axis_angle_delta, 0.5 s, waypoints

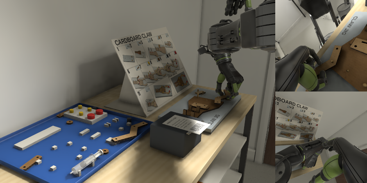R 422 60 361, 0 0 -100, 100 0 0, 96, tips 15 -12 123, 21 106 124, 4 106 125, -13 107 122, -28 104 102. L 497 27 34, 2 12 -99, 96 26 5, 9, tips 18 -30 107, 18 -62 108, 7 -45 63, -11 -43 56, -22 -42 51. Base. Camera -465 675 450, 90 -28 -33, -29 -96 0

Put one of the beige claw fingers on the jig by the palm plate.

right position: 0.0 -0.1 0.0
left position: 0.0 0.0 -0.9; gripper: 0.0; thumb: 0.0 -0.5 -0.3; index: 0.1 0.7 -0.3; middle: 0.0 0.0 0.0; ring: 0.1 0.0 0.0; little: 0.1 0.0 0.1
base: 0.0 0.0 0.0
